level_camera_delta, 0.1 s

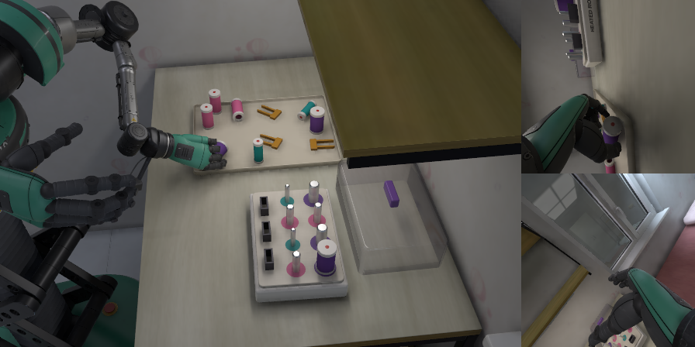R -207 440 465, 72 16 67, 67 10 -74, 96, tips 15 -12 123, 21 106 124, 4 106 125, -13 107 122, -28 104 102. L -148 919 960, 34 64 69, -90 0 44, 33, tips 15 -14 124, 16 -80 126, 6 -44 74, -10 -40 66, -22 -39 59. Base. Camera 946, -2 71 70, 100 3 0

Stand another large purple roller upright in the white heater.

R500500500 L500500500500500500499t500497500i500502500m500500500r500500500l500500499 B500500500
